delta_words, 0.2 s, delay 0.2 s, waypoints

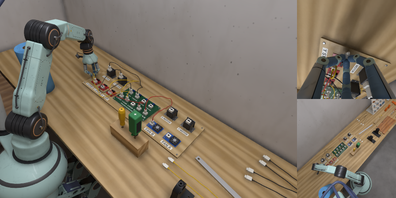R -320 778 1041, 9 99 -9, 78 -2 63, 2, tips 0 -11 145, 7 8 145, -4 2 143. Base. Camera 1679, 3 69 73, 100 -4 0

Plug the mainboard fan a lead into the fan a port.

R up 48 near 10 tipaway 5 ccw 5 tipright 2 close 2t500503499i498495498m501499499 B500501500
